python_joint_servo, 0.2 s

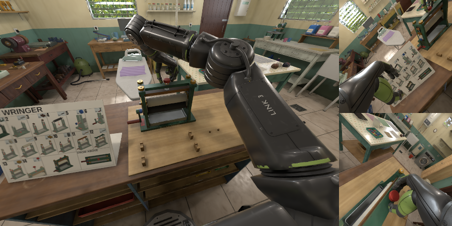R joints 113 5 -102 49 79 -114 110, 598 -143 283, 0 0 -100, 21 -98 0, 38, tips 14 21 124, 24 74 125, 6 74 125, -10 42 56, -22 41 51. L joints 131 82 -84 119 103 -94 26, 353 332 339, 0 0 -100, -97 26 0, 40, tips 14 -20 124, 24 -74 126, 7 -75 125, -10 -40 66, -22 -40 59. Torso joints 431. Base. Head -16 42. Camera 104 -20 527, 71 -20 -67, -27 -96 0
right.servo_j([1.978, 0.094, -1.786, 0.855, 1.385, -1.994, 1.927])
right.gripper.move(0.038)
right.move_thumb(0.014, 0.021, 0.124)
right.move_index(0.024, 0.074, 0.125)
right.move_middle(0.006, 0.074, 0.125)
right.move_ring(-0.010, 0.042, 0.056)
right.move_little(-0.022, 0.041, 0.051)
left.servo_j([2.291, 1.430, -1.468, 2.071, 1.801, -1.638, 0.458])
left.gripper.move(0.040)
left.move_thumb(0.014, -0.020, 0.124)
left.move_index(0.024, -0.074, 0.126)
left.move_middle(0.007, -0.075, 0.125)
left.move_ring(-0.010, -0.040, 0.066)
left.move_little(-0.022, -0.040, 0.059)
torso.move(0.431)
base.move(0.000, 0.000, 0.000)
head.move(-0.274, 0.733)

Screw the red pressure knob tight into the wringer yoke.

right.servo_j([1.990, 0.155, -1.771, 0.975, 1.369, -1.944, 1.870])
right.gripper.move(0.039)
right.move_ring(-0.010, 0.040, 0.062)
right.move_little(-0.022, 0.040, 0.054)
left.servo_j([2.292, 1.429, -1.467, 2.072, 1.802, -1.639, 0.460])
left.move_thumb(0.015, -0.019, 0.124)
left.move_ring(-0.010, -0.040, 0.065)
left.move_little(-0.021, -0.040, 0.059)
